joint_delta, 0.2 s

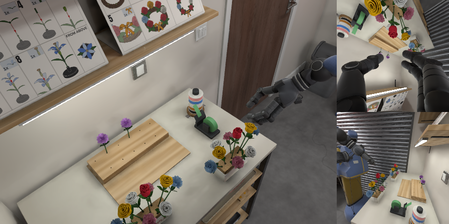R joints 115 69 -83 124 -62 22 15, 679 -225 384, 38 61 -69, -84 55 2, 48, tips 0 -36 176, 15 34 178, -15 35 178. Torso joints 615. Base. Camera 176 380 1156, 62 -31 -72, -50 -86 -6

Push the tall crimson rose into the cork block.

R504496504494494506500501t500500500i500499500m500500500 B500500500
